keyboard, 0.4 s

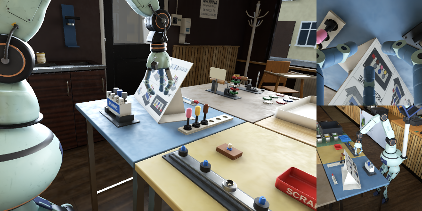R 16 210 780, 8 100 5, -76 3 64, 40, tips 0 -27 146, 24 14 147, -24 14 147. Base. Camera 378, 1 33 94, 100 -4 0

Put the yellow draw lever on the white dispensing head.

> d90 f2 w1 k5 e9 l5
